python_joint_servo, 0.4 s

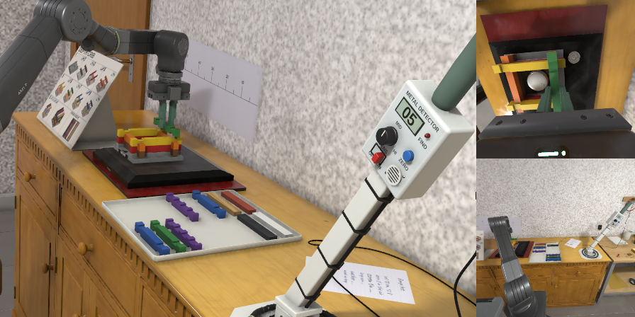R joints -32 60 33 0 87 -59, 692 319 132, 0 0 -100, 100 2 0, 15. Torso joints 443. Base. Camera -39 -1327 559, 49 83 -27, 87 -48 10
arm.servo_j([-0.561, 1.042, 0.576, -0.002, 1.526, -1.034])
arm.gripper.move(0.015)
torso.move(0.443)
base.move(0.000, 0.000, 0.000)

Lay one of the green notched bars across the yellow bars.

arm.servo_j([-0.560, 1.051, 0.596, -0.002, 1.499, -1.034])
arm.gripper.move(0.008)
